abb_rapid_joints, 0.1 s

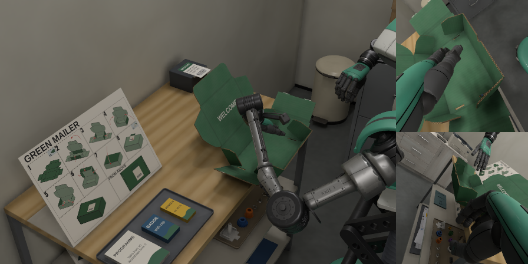R joints -19 49 36 103 117 -95 -80, 326 -371 886, 8 40 -91, 21 89 41, 29, tips 15 24 124, 21 68 125, 4 69 125, -13 68 122, -28 71 109. L joints 54 40 -39 108 81 -95 -34, 443 116 929, -4 16 -99, -5 99 16, 29, tips 56 -104 74, 27 -143 96, 4 -154 102, -18 -144 97, -39 -120 88. Torso joints 234. Base. Camera -69 1288 1954, 43 -67 -60, -85 -53 -1
T_ROB_R: MoveAbsJ [-18.7,48.8,36.5,103.3,116.5,-94.7,-80.3], vmax, fine, tool0;
T_ROB_R: g_MoveTo 29.5;
T_ROB_R: Set_thumb [14.9,24.1,124.2];
T_ROB_R: Set_index [21.1,67.8,125.3];
T_ROB_R: Set_middle [4.3,69.4,125.3];
T_ROB_R: Set_ring [-12.6,68.3,122.0];
T_ROB_R: Set_little [-27.5,70.8,109.1];
T_ROB_L: MoveAbsJ [54.4,39.7,-39.1,108.2,81.2,-94.6,-33.9], vmax, fine, tool0;
T_ROB_L: g_MoveTo 29.4;
T_ROB_L: Set_thumb [55.7,-104.0,74.3];
T_ROB_L: Set_index [26.8,-143.3,96.4];
T_ROB_L: Set_middle [4.3,-153.6,101.8];
T_ROB_L: Set_ring [-17.8,-144.4,97.3];
T_ROB_L: Set_little [-39.3,-120.4,88.4];
Set_torso [234.4];
Set_base [0.0,0.0,0.0];

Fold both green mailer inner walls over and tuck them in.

T_ROB_R: MoveAbsJ [-18.8,48.7,36.5,103.5,116.4,-94.6,-80.2], vmax, fine, tool0;
T_ROB_R: g_MoveTo 25.3;
T_ROB_R: Set_thumb [15.4,27.7,123.2];
T_ROB_R: Set_index [21.2,66.4,124.8];
T_ROB_R: Set_middle [4.2,67.5,124.8];
T_ROB_R: Set_ring [-12.6,68.2,122.0];
T_ROB_R: Set_little [-27.5,69.4,109.2];
T_ROB_L: MoveAbsJ [54.4,39.6,-39.2,108.1,81.2,-94.6,-33.9], vmax, fine, tool0;
T_ROB_L: Set_thumb [56.0,-103.7,74.3];
T_ROB_L: Set_index [26.6,-143.9,96.5];
T_ROB_L: Set_middle [4.4,-153.6,101.7];
T_ROB_L: Set_ring [-17.7,-144.4,97.2];
T_ROB_L: Set_little [-40.4,-122.9,84.9];
Set_base [0.0,0.1,0.0];
